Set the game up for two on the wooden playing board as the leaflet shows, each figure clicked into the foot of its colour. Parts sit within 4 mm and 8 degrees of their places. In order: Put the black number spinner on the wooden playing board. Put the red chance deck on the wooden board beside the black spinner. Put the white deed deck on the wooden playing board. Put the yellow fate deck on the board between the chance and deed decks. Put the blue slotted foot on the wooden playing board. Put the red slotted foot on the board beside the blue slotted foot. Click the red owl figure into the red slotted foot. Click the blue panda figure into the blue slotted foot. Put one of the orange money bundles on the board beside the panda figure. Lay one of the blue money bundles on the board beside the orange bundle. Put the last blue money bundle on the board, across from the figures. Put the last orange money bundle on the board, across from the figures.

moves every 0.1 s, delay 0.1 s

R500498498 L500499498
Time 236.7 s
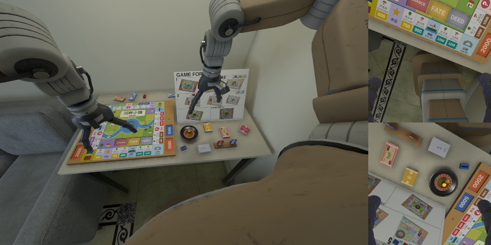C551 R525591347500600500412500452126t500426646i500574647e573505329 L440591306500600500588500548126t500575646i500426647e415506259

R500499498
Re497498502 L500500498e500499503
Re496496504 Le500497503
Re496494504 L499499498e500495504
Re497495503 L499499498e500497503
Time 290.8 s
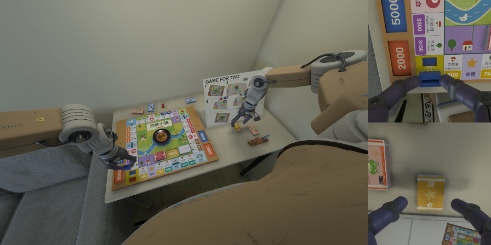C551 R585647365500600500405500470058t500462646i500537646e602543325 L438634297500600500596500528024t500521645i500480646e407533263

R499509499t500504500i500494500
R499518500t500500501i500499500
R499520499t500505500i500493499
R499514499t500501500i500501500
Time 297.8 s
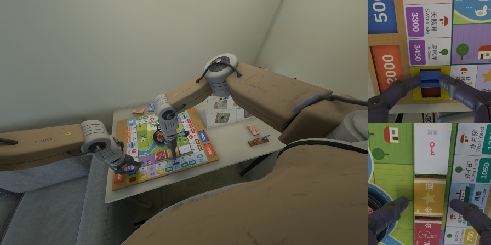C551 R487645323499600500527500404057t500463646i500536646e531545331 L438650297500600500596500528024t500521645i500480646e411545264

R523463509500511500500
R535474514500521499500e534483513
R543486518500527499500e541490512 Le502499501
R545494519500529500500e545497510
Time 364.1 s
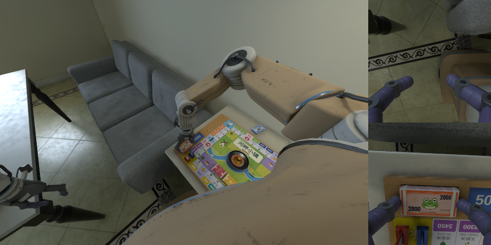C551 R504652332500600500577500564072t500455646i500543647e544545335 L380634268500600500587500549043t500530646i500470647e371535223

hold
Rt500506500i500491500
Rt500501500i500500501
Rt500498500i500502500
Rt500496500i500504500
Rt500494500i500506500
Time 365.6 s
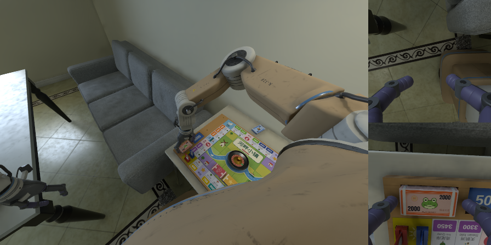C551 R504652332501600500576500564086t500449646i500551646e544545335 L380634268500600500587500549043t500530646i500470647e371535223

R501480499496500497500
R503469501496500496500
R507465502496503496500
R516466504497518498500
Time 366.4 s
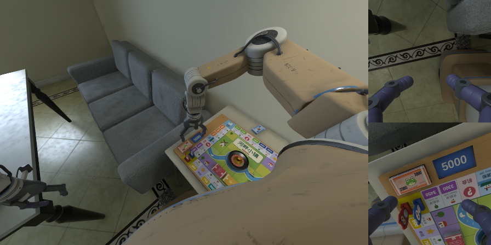C551 R517633335501600491599500513086t500449646i500551646e562535338 L380634268500600500587500549043t500530646i500470647e371535223

R540499510500546499500
R540499510500546500500e546502493
R540499509500545500500e544502491
R540499509500546500500e542502489
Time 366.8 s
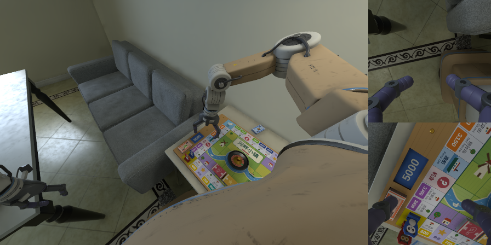C551 R533633340495600492587500450086t500449646i500551646e582537335 L380634268500600500587500549043t500530646i500470647e371535223

R541500510500546500500
R539499510500545500500
R541499510500546499500
R539498509500545499500
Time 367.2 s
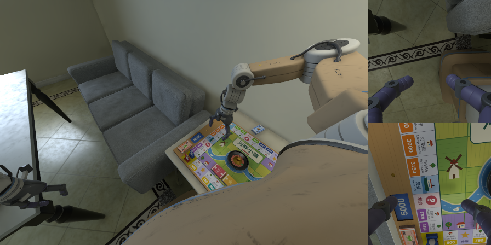C551 R550634344491600496537500407086t500449646i500551646e599538328 L380634268500600500587500549043t500530646i500470647e370535223

R539498509500545500500
R539499509500546500500
R539499510500546500500
R539499510500546499500
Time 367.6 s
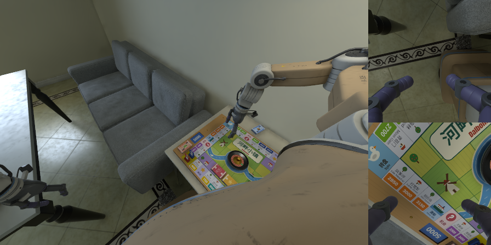C551 R566634348491600502473499404086t500449646i500551646e611540319 L380634268500600500587500549043t500530646i500470647e370535223

R539498510500546499500
R538498509500545500500
R538499509501545500500
R539499509501546499500
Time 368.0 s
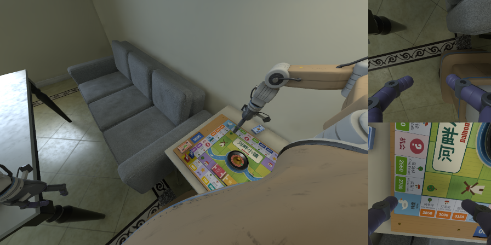C551 R582634353493600507420499440086t500449646i500551646e618540311 L380634268500600500587500549043t500530646i500470647e370535223

R539498509500546499500
R537498509500545500500
R538498510500545500500
R538499510500545499500
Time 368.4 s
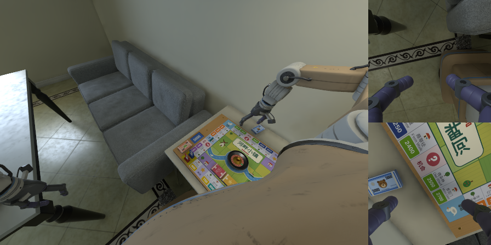C551 R598634357499600509400499503086t500449646i500551646e621540308 L380634268500600500587500549043t500530646i500470647e370535223

R537499509500545499500
R537501509501545499500
R536505509501546499500
R528516508500545499500
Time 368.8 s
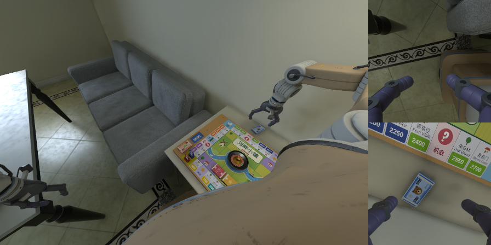C551 R614635361505600507422499563086t500449646i500551646e619541309 L380634268500600500587500549043t500530646i500470647e370535223

R519526505500542500500e484507520
R509527502501527500500e486508517
R503520500501511499500e490507509
R500511497e494505506
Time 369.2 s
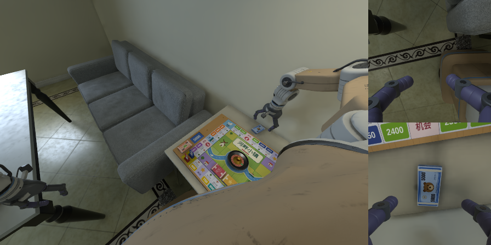C551 R620646363508600504454500589086t500449646i500551646e614544315 L380633268500600500587500549043t500530646i500470647e370535223

R500503498e497502503
Re498500502
R499498499
R499500499t500505500i500493500
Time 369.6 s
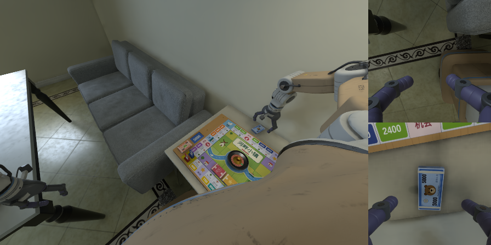C551 R620647363508600504454500589086t500449646i500551646e614544315 L380633268500600500587500549043t500530646i500470647e370535223

R499509498t500511500i500487500
R500517498t500510500i500487501
R500518498t500507500i500488501
R500514499t500504500i500495500
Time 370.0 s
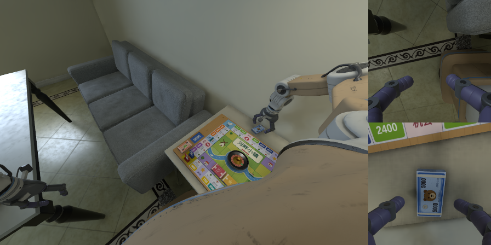C551 R620653362508600504453500588061t500460646i500537647e611547317 L380633268500600500587500549043t500530646i500470647e370535223

R500507499t500504500i500496500
Rt500505500
Rt500501500
Rt500504499i500493499
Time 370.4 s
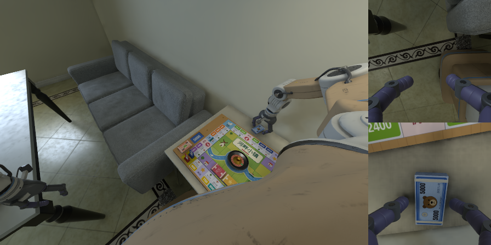C551 R620655363508600504453500588053t500464646i500534647e610548318 L380633268500600500587500549043t500530646i500470647e370535223

Rt500501500i500499500
Rt500502500
R499497499
R498497499
hold
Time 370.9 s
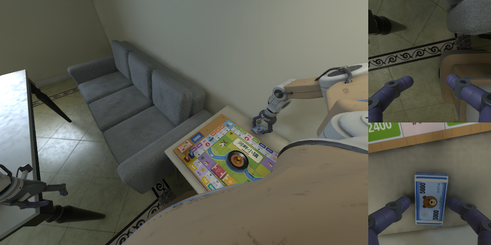C551 R619655363508600504453500588049t500466646i500532647e610548318 L380633268500600500587500549043t500530646i500470647e370535223

hold
hold
Rt500505500i500495500
hold
Rt500505500i500495500
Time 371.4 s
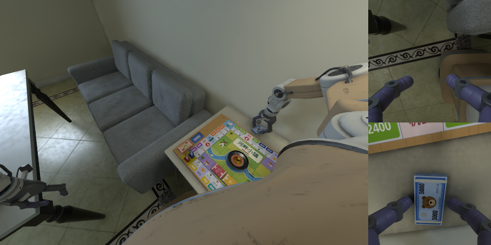C551 R619655363508600504453500588042t500470646i500529647e610548318 L380633268500600500587500549043t500530646i500470647e370535223

Rt500505500i500495500
Rt500505500i500495500
Rt500501500i500498500
Rt500504499i500492498
Rt500509497i500485495
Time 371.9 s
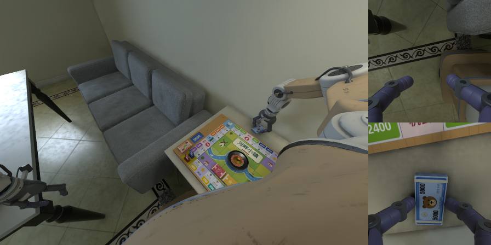C551 R619655363508600504453500588037t500473646i500527647e610548318 L380633268500600500587500549043t500530646i500470647e370535223

Rt500511496i500483494
Ri500484495
R499493498t500512497i500483495
R499485498
R499472499
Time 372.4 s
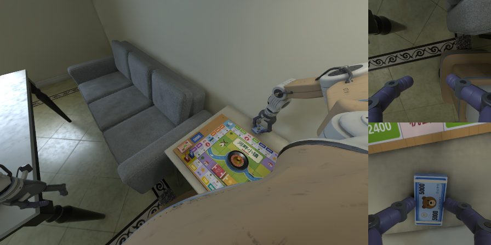C551 R619654362508600504453500588035t500474646i500525646e612547317 L380633268500600500587500549043t500530646i500470647e370535223

R497459498
R488455497500490500500
R474459494500472500500
R462472492500459500500
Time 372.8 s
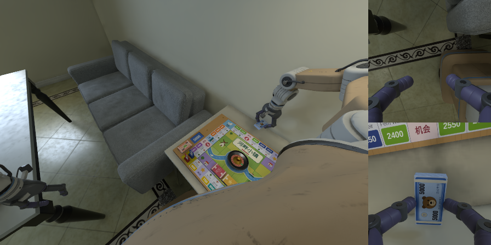C551 R616639362508600506445499583035t500474646i500525646e618541311 L380633268500600500587500549043t500530646i500470647e370535223

R454485490499454500500
R450495490499453500500
R449498490499453500500
R448499490500453501500
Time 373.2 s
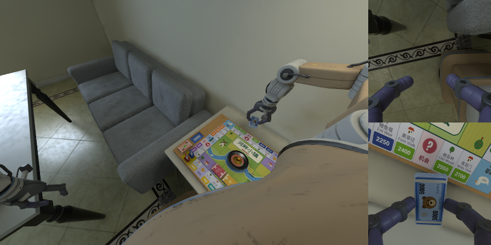C551 R597633359503600509405500532035t500474646i500525646e618540311 L380633268500600500587500549043t500530646i500470647e370535223

R449498490500454501500e487497516
R448498490500453501500e483496519
R449498491500454500500e479496521
R449499490500453500500e475498523
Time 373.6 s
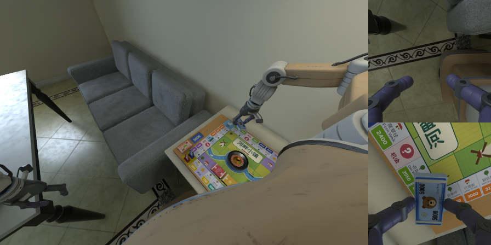C551 R575634356497600509406500467035t500474646i500525646e611539318 L380634268500600500587500549043t500530646i500470647e370535223

R449498490500453500500
R449498490499453501500
R448498490499453501500
R449498491500454500500
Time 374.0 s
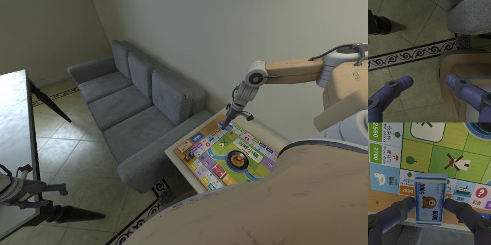C551 R554633352492600504447499415035t500474646i500525646e599538327 L380633268500600500587500549043t500530646i500470647e370535223

R449498491500454500500
R450500491500454501500e454496519
R450504491500454501500e450498516
R458514492500454500500e450504512
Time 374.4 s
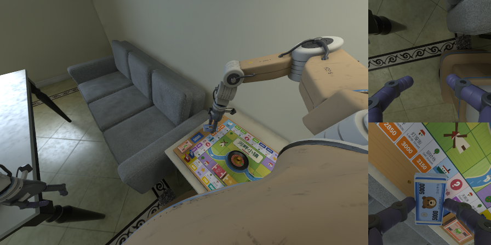C551 R533634349491600498511499401035t500474646i500525646e581537335 L380634268500600500587500549043t500530646i500470647e370535223

R468530493500453500500e453513508
R482535496500464501500
R493529498501482501500
R500518499501495501500
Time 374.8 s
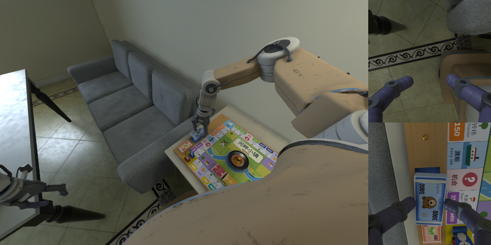C551 R521645347494600493563499423035t500474646i500525646e567543338 L380633268500600500587500549043t500530646i500470647e371535223

R502508499
hold
hold
hold
